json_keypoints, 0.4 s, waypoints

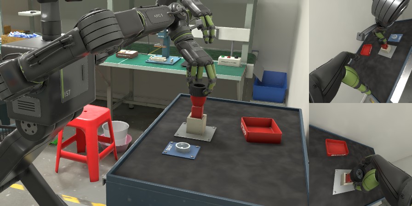R 509 31 147, 1 -1 -100, 89 -46 1, 49, tips 16 15 124, 24 79 125, 6 79 125, -10 40 62, -21 40 56. L 434 245 255, 3 -1 -100, -88 47 -3, 96, tips 15 12 123, 23 -106 124, 6 -106 125, -10 -40 66, -21 -39 60. Base. Camera 747 -983 458, -33 88 -33, 93 36 3
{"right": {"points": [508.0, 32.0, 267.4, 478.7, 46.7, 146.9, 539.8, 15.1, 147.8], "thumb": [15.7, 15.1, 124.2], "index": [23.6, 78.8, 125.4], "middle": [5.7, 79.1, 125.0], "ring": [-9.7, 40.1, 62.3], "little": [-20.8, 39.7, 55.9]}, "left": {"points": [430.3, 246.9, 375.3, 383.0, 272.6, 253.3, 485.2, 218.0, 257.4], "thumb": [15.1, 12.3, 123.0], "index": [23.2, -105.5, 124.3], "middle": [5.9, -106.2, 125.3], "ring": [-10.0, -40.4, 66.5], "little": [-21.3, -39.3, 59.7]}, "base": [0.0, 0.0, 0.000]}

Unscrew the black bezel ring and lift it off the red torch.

{"right": {"points": [508.2, 31.9, 266.2, 484.4, 19.6, 146.2, 533.6, 41.3, 146.3], "thumb": [16.5, 31.4, 121.4], "index": [22.7, 69.7, 124.4], "middle": [5.8, 69.2, 123.0], "ring": [-9.7, 40.6, 58.0], "little": [-20.8, 40.0, 52.8]}, "left": {"points": [430.6, 245.8, 375.4, 383.3, 271.7, 253.5, 485.5, 217.0, 257.4], "thumb": [15.1, 12.0, 123.1], "index": [23.1, -105.6, 124.2], "middle": [6.0, -106.2, 125.3], "ring": [-10.1, -40.5, 66.5], "little": [-21.0, -39.3, 59.7]}}
